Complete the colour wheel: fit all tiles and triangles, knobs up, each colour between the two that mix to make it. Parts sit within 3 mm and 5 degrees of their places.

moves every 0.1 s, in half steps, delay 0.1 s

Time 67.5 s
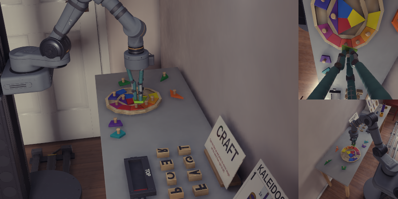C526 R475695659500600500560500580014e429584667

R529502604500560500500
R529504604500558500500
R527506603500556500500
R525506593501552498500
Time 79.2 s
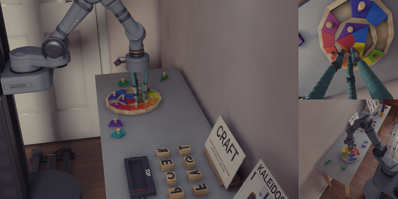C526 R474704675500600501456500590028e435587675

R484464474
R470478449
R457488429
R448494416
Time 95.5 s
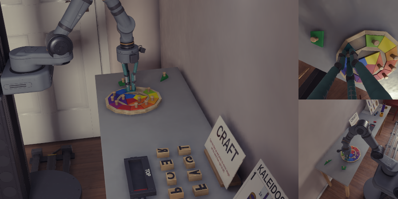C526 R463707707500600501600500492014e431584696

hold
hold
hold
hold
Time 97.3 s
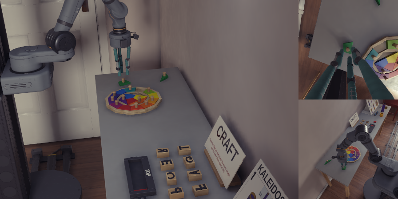C526 R454699735500600500598500478030e421580714

R500508500
hold
hold
R500500500
hold
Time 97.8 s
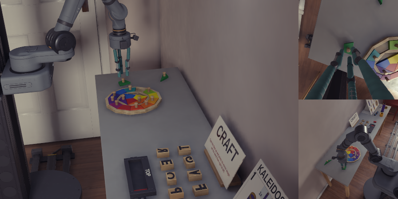C526 R454700735500600500598500478030e422581714

hold
R500512500
R500524500500500500493
R500532500
R500534500
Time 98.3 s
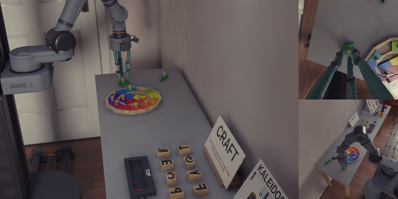C526 R454704735500600500598500478026e424582715

R500528500
R500520500
R500510500
hold
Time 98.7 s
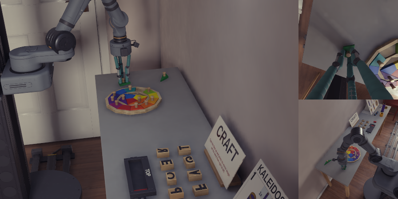C526 R454709735500600500598500478023e428585718

R500502500
R500502500502500501490
R500502500502500501490
R500502500500500500490
R500502500500500500481
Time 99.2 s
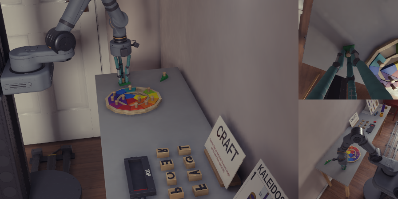C526 R454709735500600501598500478018e428585717

hold
hold
hold
hold
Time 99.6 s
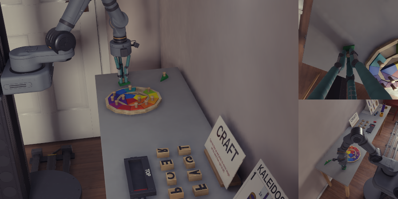C526 R454709735500600501598500478014e428585717

R500480500500488500500
R501458498500472500500
R505448494500448500500
R512452486500426500500
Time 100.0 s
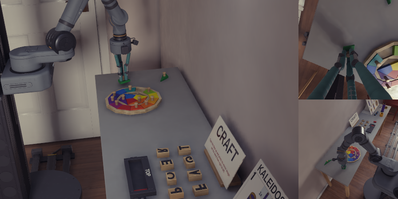C526 R454705734500600501599500488014e425583715

R521464472500412500500
R529476461500406500500
R533488452500404500500
R537496449500404500500
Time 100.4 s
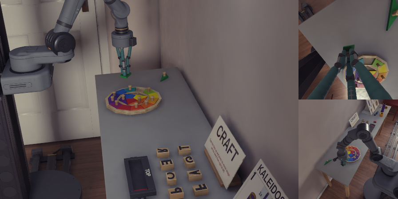C526 R459696728501600501583499556014e423580705

R538500447500404500500
R537500449500404500500
R537502449498402499500
R537504449498404499500
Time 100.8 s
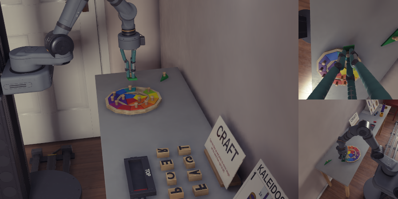C526 R466696718500600501534499594014e426582699

R532504453500414500500
R529504461500426500500
R521502472500446500500
R513500482499466497500
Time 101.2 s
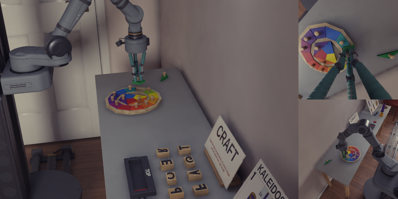C526 R473697708500600501471499596014e431585693

R504504491
R501508498500496500500
R500508500
R500506500
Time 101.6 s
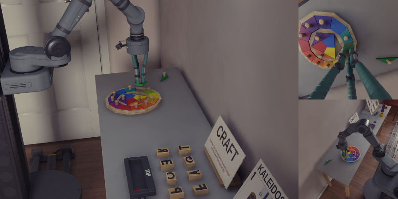C526 R475697705501600500456500590014e432585691

hold
R499502502
hold
R500500500
